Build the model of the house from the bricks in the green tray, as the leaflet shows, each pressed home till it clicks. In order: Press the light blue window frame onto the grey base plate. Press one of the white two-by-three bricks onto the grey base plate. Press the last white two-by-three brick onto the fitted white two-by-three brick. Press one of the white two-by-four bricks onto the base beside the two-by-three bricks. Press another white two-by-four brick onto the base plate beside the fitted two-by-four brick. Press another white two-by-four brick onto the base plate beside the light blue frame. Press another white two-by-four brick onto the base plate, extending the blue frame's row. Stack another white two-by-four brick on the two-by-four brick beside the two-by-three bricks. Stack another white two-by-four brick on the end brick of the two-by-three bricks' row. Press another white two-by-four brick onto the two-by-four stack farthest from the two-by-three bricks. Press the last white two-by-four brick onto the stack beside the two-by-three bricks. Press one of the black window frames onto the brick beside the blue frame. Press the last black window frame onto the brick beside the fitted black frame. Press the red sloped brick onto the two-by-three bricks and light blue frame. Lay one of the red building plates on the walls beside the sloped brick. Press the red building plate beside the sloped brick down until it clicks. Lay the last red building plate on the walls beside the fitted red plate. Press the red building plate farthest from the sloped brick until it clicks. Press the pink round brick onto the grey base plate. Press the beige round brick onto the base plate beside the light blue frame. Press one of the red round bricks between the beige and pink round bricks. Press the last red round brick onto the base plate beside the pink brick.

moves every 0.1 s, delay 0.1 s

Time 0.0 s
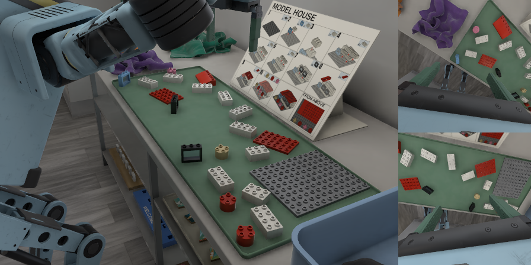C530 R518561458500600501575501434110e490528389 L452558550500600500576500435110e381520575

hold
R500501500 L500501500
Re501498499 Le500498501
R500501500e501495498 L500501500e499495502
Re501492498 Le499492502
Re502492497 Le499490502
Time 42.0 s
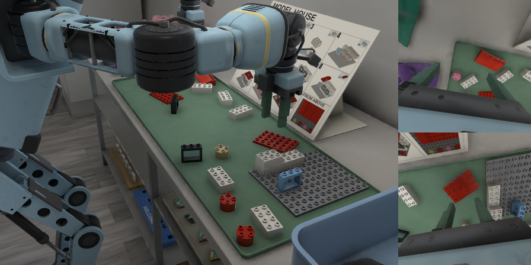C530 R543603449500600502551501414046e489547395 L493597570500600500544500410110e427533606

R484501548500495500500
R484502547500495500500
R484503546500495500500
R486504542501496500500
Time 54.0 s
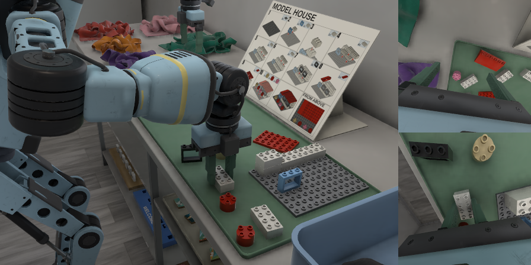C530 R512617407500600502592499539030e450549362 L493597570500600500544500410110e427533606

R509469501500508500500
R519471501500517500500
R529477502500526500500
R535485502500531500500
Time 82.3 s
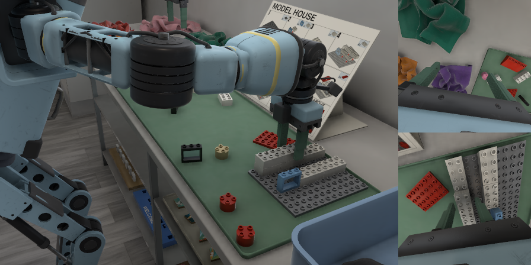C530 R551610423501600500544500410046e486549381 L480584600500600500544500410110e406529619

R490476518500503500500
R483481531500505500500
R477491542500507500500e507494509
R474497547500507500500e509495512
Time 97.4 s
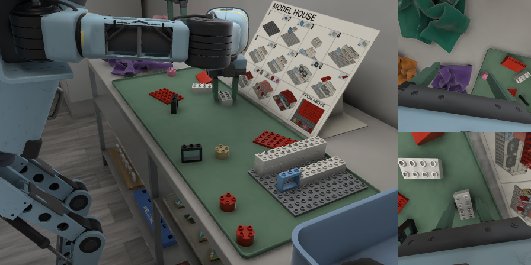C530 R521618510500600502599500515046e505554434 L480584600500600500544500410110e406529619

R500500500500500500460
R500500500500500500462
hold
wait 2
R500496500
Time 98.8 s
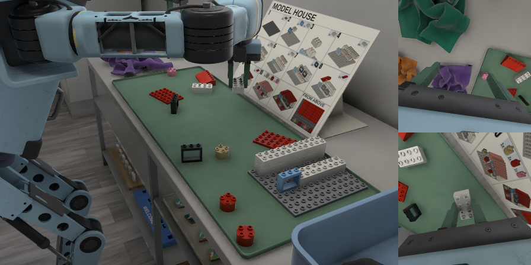C530 R531602491500600502599500485030e504546418 L480584600500600500544500410110e406530619

R527497452500522500500e492497468
R527498451500522500500
R527498451499522500500
R527497452499522500500
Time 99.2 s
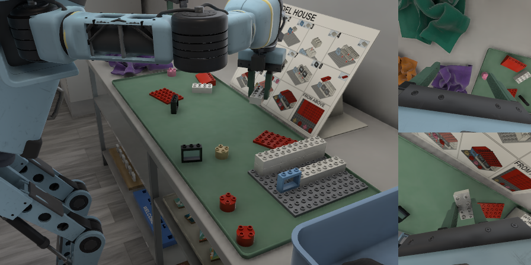C530 R543601469500600502588501453030e500545405 L480584600500600500544500410110e406530619

R527497452500522500500
R527497452500522500500e492499482
R527498452500522500500e494496487
R526498454500521500500
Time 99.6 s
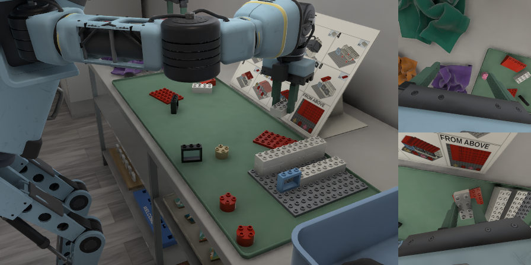C530 R555599448500600502568501426030e496545397 L480584600500600500544500410110e406529619

R524500458499519500500
R520505464499516500500
R515508473500512500500
R510509482500508500500
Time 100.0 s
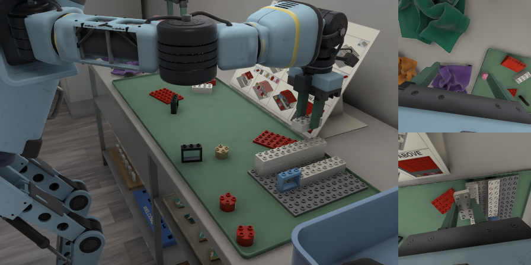C530 R563601432500600502548502412030e496546395 L480584600500600500544500410110e406529619

R505509491499504499500
R502507497499502499500
hold
hold
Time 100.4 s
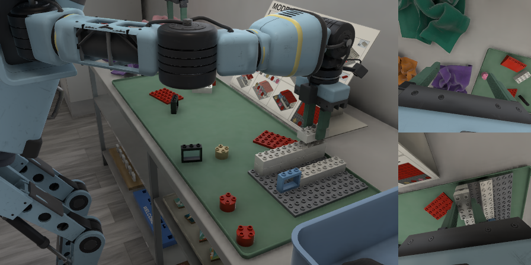C530 R565604430501600501544501410030e496547395 L480584600500600500544500410110e406529619

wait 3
R500503501
R501506501
R501507500
R500506500
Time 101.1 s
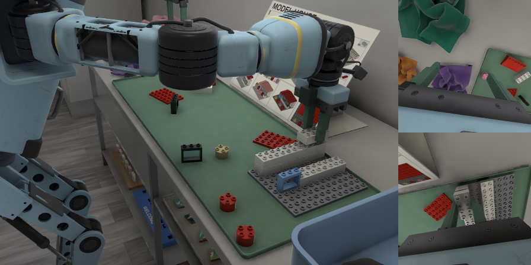C530 R565605430501600501544501410030e496548396 L480584600500600500544500410110e406529619

R499504501
R499501502
R499501500
R499501498
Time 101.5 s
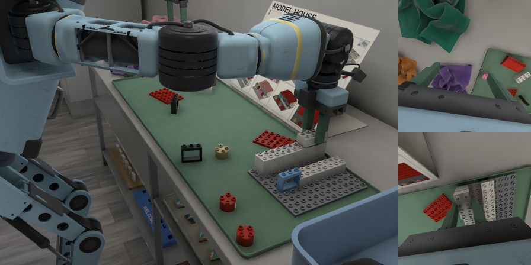C530 R565606430501600501544501410030e496548396 L480584600500600500544500410110e406529619

R499505499
R500509500
R500513500
R500517500
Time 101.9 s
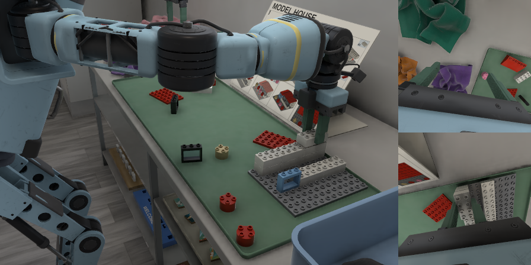C530 R565607430502600501544501410030e496549396 L479584600500600500544500410110e406529619

R500517500
R500514500
R500508499
R500503499
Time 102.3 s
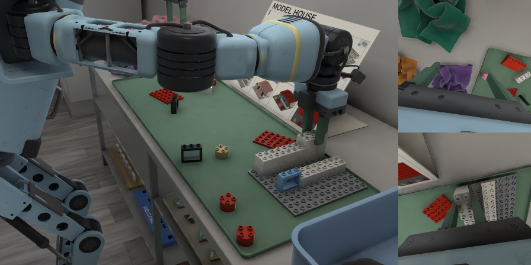C530 R565607430502600502544501410030e496549396 L479584600500600500544500410110e406529619

R500502500
hold
hold
hold
R500501500500500501516
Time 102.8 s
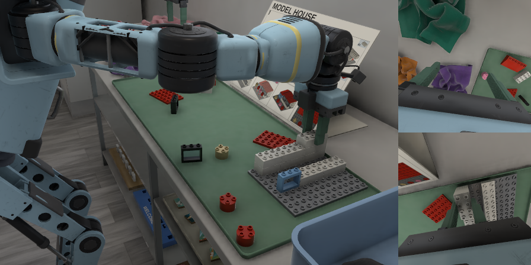C530 R565607430501600502544501410030e496549395 L479584600500600500544500410110e406529619

R500499500
R500494500e501494501
R499488501
R494480509500501500500
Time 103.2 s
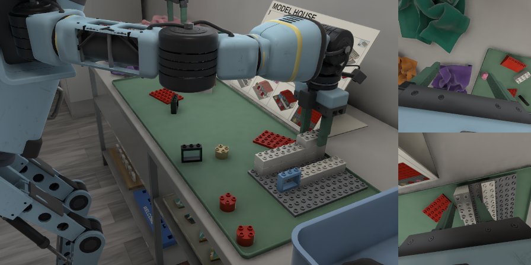C530 R565606430501600502544501410046e496548396 L480584600500600500544500410110e406530619

R488476520500503500500
R480483533500505500500
R473493543500507500500
R471498547500507500500e504496508
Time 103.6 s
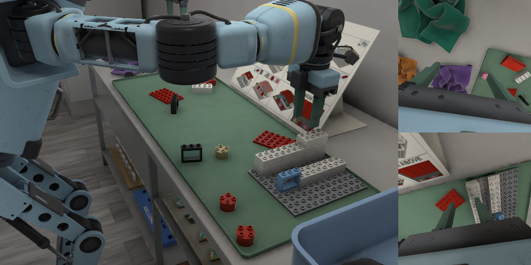C530 R558598441501600502539501408046e496545396 L480584600500600500544500410110e406530619

R471501547500507500500e505495511
R470501547501508500500
R470502547501508501500
R470502548501507501500
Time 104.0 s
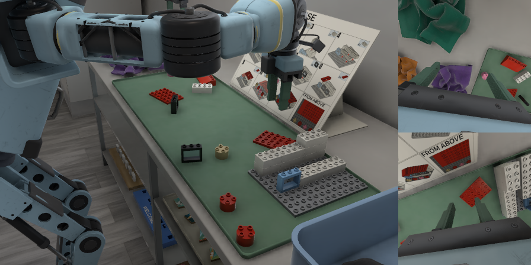C530 R547598459501600501530501404046e497544399 L480584600500600500544500410110e406529619

R470502548500507500500e509498524
R470501547500508500500e509496527
R471500547501508500500e508497528
R471501547501507500500e508498533
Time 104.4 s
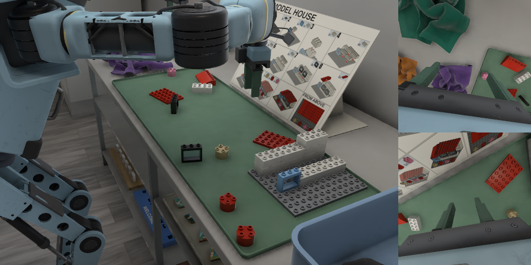C530 R532598483501600501517501401046e502543413 L480584600500600500544500410110e406530619

R470502548501507500500e507498535
R470502547500507500500
R470501547500507500500
R470502547501508501500
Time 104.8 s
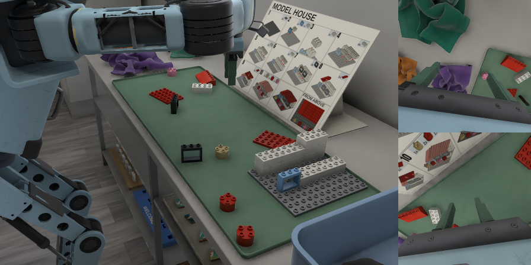C530 R519599503501600501506501400046e505543430 L480584600500600500544500410110e406530619

R471503546501508501500e499499542
R474507543501507500500
R477512537500505500500
R483518526500504500500
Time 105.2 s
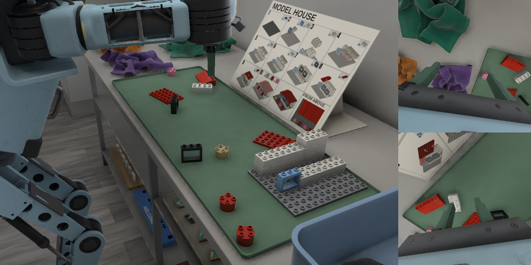C530 R507601523500600502495502400046e504544447 L480584600500600500544500410110e406529619

R490518516
R495516507501501500500
R498511503
R500506501
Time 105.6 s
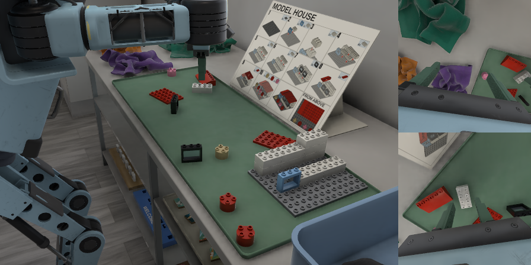C530 R503608529501600502492502400046e503548452 L480584600500600500544500410110e406529619

R500502500
hold
hold
hold
R501504499
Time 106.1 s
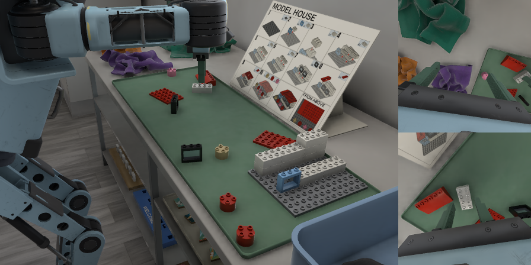C530 R503609529500600502492502400046e503548452 L480584600500600500544500410110e406529619

R501510499500501500500
R501516500
R500518500e500506502
R500515500
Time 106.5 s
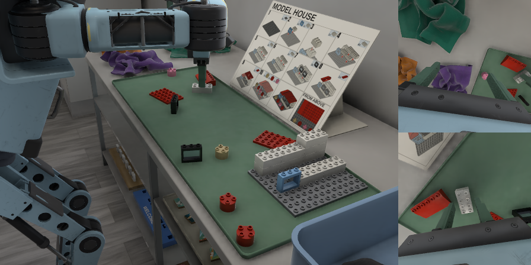C530 R504614529500600502491502400046e503550452 L480584600500600500544500410110e406529619

R500511500
R500506500
hold
hold
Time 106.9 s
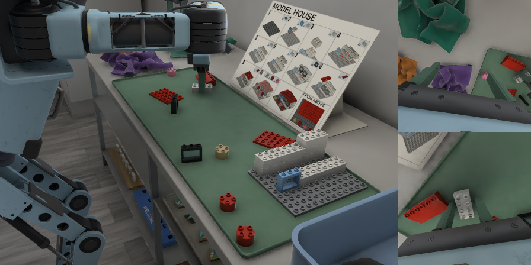C530 R504619529500600502491502400046e503552452 L480584600500600500544500410110e406529619

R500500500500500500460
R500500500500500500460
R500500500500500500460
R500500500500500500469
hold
